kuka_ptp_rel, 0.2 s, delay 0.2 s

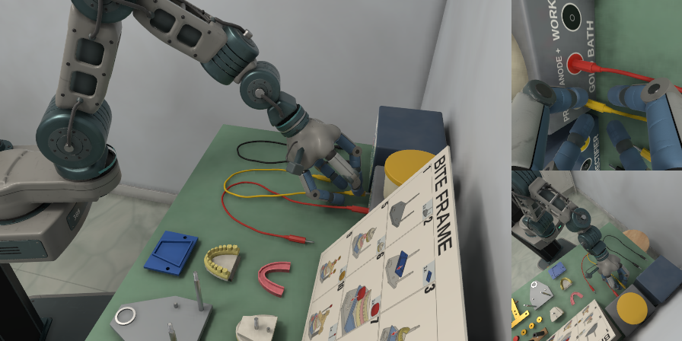R joints 2 -7 16 119 14 5 -117, 723 -40 52, 63 -18 -75, -29 85 -45, 38, tips 0 -26 158, 30 0 157, 0 30 157, -18 0 157. Torso joints 523. Base. Camera 533 -683 607, 1 78 -62, 100 -3 -2

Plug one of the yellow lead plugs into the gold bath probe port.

PTP_REL {A1 -0.14, A2 -0.12, A3 0.07, A4 0.67, A5 0.54, A6 -1.13, A7 0.14}
GRIP(37.5)
